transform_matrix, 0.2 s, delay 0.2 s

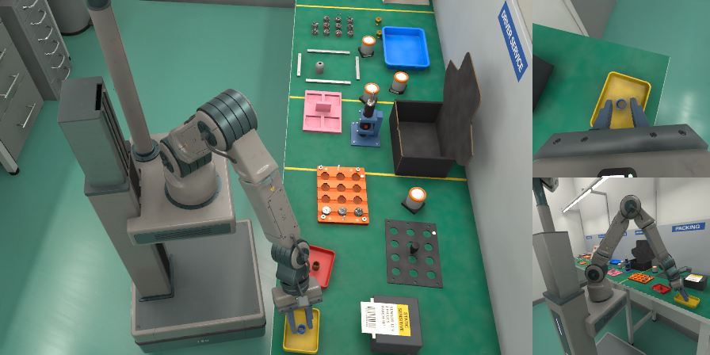R 299 -443 31, 8 -49 -87, -99 -15 0, 31. Base. Camera 151 -828 1229, 9 57 -82, 99 -14 0
matrix: 0.132 -0.988 0.077 0.299 -0.859 -0.153 -0.489 -0.443 0.495 -0.002 -0.869 0.031; gripper: 0.031
base: 0.000 0.000 0.000

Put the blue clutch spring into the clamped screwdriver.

matrix: 0.132 -0.988 0.078 0.300 -0.858 -0.153 -0.491 -0.448 0.497 -0.002 -0.868 0.025
